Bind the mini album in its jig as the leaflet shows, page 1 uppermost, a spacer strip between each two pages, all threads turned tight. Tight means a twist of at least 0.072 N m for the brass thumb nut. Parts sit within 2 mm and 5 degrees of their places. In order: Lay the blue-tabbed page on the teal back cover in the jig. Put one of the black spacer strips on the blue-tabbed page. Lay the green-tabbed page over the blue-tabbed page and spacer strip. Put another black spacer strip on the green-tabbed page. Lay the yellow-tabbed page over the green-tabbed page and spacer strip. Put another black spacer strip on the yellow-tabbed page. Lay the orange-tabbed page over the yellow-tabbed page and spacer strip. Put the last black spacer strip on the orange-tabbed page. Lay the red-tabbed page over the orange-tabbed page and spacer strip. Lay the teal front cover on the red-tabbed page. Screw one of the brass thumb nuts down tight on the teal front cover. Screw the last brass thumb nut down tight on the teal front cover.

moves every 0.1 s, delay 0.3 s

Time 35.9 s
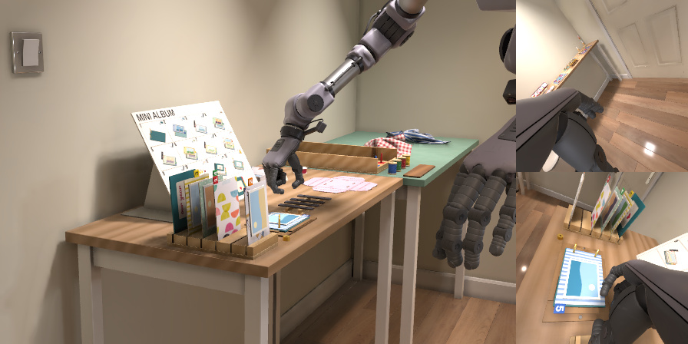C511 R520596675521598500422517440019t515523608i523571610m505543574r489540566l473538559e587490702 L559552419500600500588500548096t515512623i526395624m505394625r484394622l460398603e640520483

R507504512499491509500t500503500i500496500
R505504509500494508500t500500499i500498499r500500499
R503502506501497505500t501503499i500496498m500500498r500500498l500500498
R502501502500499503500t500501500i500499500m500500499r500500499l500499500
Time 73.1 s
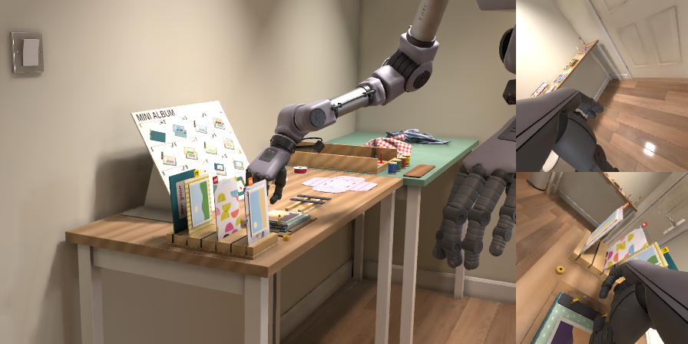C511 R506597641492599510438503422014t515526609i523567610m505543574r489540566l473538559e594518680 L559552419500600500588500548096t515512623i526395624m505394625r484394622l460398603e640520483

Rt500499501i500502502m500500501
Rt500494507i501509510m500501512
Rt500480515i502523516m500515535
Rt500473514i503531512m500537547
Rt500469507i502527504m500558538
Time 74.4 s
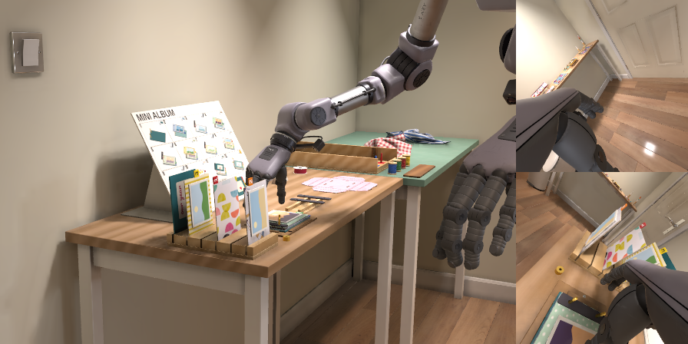C511 R506597641492599510438503422096t515488623i526606624m505605625r489540566l473538559e594517680 L559552419500600500588500548096t515512623i526395624m505394625r484394622l460398603e640520483

R490484498500514499500t500511500i499489500m500489500
R486479497499519498500t500511500i499489500m500489500
R483475497498524499500t500511500i499489500m500489500
R481472497498527501500t500511500i499489500m500489500
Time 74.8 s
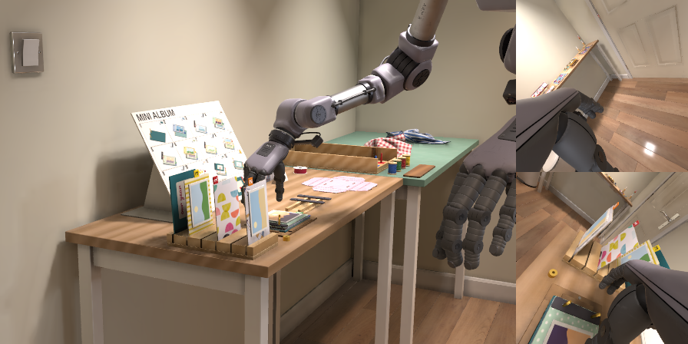C511 R504593641494599511432504427083t515496624i525594625m505594625r489540566l473538559e594517680 L559552419500600500588500548096t515512623i526395624m505394625r484394622l460398603e640520483

R482471496498529502500t500511500i499489500m500489500
R481469494498531503500t500511500i499489500m500489500
R480468493498531505500t500511500i499489500m500488500
R478469489497529507500t500510500i499489500m500488500
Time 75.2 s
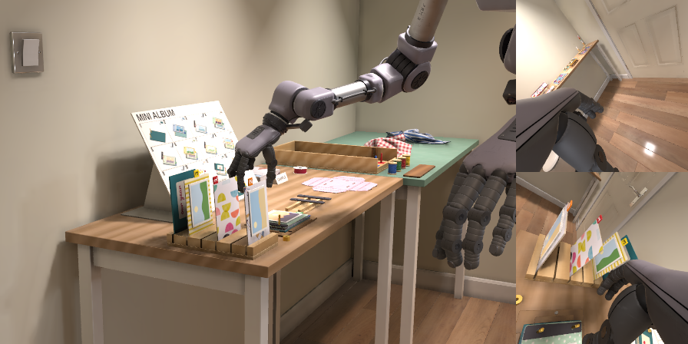C511 R497583640498600510410502456056t515509624i523580625m505581625r489540566l473538559e593518679 L559552419500600500588500548096t515512623i526395624m505394625r484394622l460398603e640520483

R475470485497527507500t500510500i499489500m500488500
R473473479497525506500t500510500i499494500m500495500
R471479474497521503500t500510500i500495500m500495500
R470487471497519501500t500501499i500497499m500498499
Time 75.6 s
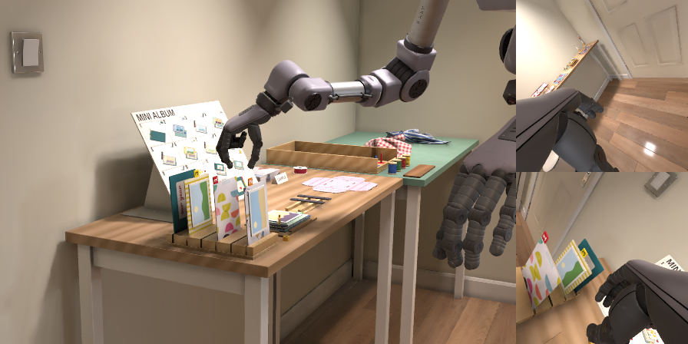C511 R488569636494600507400494499030t515522624i522566626m505567625r489540566l473538559e590523670 L559552419500600500588500548096t515512623i526395624m505394625r484394622l460398603e640520483

R470495471498517500500t500504499i500495499m500495499r500500498l500500498
R474502473498514500500t500501500i500499500m500498500r500499500l500500501
R478507477499511500500t500503501r500500501l500500501
R484508484499508500500t500503501m500501501r500500501
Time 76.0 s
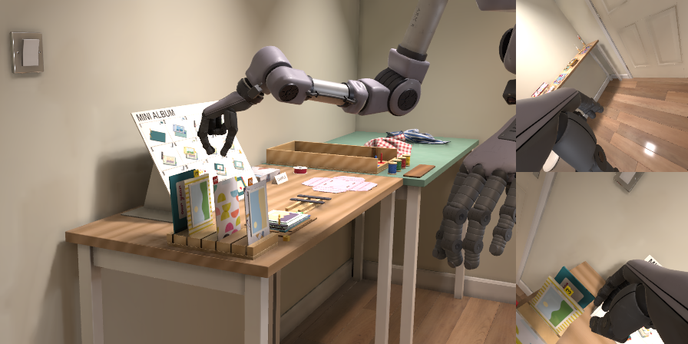C511 R475561625492600504405491530015t515530624i522560625m505561625r489540566l473538559e580530647 L559552419500600500588500548096t515512623i526395624m505394625r484394622l460398603e640520483

R490506489500505500500t500502500i500499500m500499500
R495503495500503500500t500502500i500501500m500501500
hold
Ri500501500m500501500
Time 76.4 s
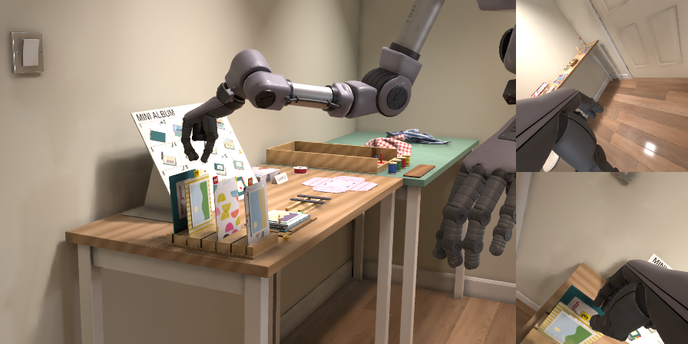C511 R467564617493600504411492544011t515533625i521559625m505559625r489540566l473538560e570529630 L559552419500600500588500548096t515512623i526395624m505394625r484394622l460398603e640520483

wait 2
R500505500
R501511499
R502519499
R502525499
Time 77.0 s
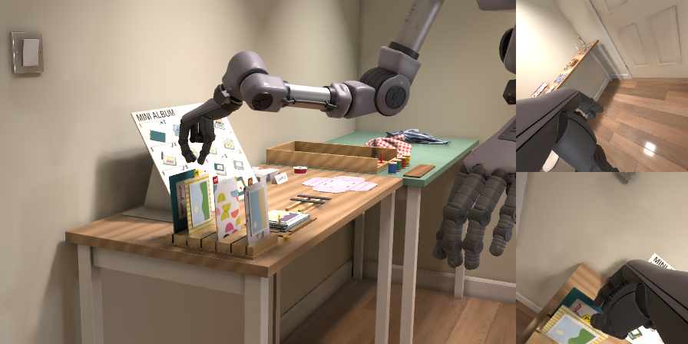C511 R466564616493600504411492546011t515534625i522560625m505560625r489540566l473538560e569529628 L559552419500600500588500548096t515512623i526395624m505394625r484394622l460398603e640520483

R502525499
R502519499
R501513500
R501508500t500502500i500498500m500498500
